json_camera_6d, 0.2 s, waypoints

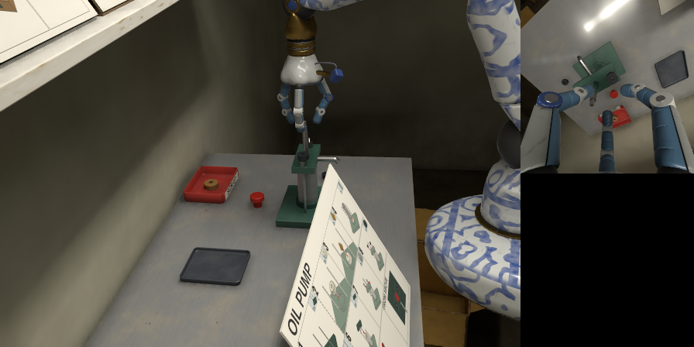R 94 -117 1211, 6 88 46, -95 19 -23, 46, tips 0 -31 146, 27 15 147, -26 16 147. Base. Camera 721, -8 -88 -47
{"arm": {"position": [0.094, -0.117, 1.211], "rotation": [0.290, 0.429, -0.855, -0.955, 0.189, -0.229], "gripper": 0.046, "thumb": [0.000, -0.031, 0.146], "index": [0.027, 0.015, 0.147], "middle": [-0.026, 0.016, 0.147]}, "base": [0.000, 0.000, 0.000]}

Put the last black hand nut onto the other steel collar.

{"arm": {"position": [0.108, -0.156, 1.241], "rotation": [0.195, 0.445, -0.874, -0.978, 0.151, -0.141], "gripper": 0.041, "thumb": [0.000, -0.028, 0.146], "index": [0.023, 0.014, 0.146], "middle": [-0.023, 0.013, 0.146]}, "base": [0.000, 0.000, 0.000]}
